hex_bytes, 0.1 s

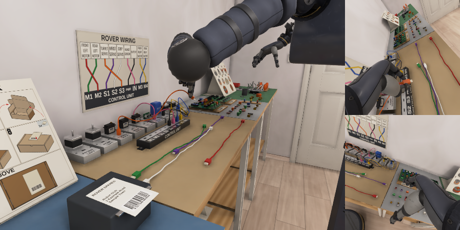R 492 45 1247, -19 94 -28, -84 0 55, 96, tips 15 -12 123, 21 106 124, 4 106 125, -13 107 122, -28 104 102. L 78 155 938, 3 100 3, -21 3 -98, 3, tips 16 -33 124, 16 -57 126, 6 -45 63, -10 -43 56, -22 -42 51. Base. Camera 335, 0 25 97, 100 -2 0

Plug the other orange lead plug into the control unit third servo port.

80080080080080080000080080080080080080080080080080080080080080080074681781883267B866FFF800800800800800800800800800800800800800800800800800800
